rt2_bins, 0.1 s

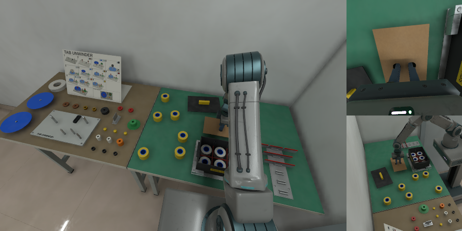R 580 -22 836, 0 0 -100, -100 6 0, 21. Base. Camera 0 163 1570, 64 11 -76, 17 -99 0

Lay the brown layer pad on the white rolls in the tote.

0 128 128 128 128 128 128 219 128 128 128
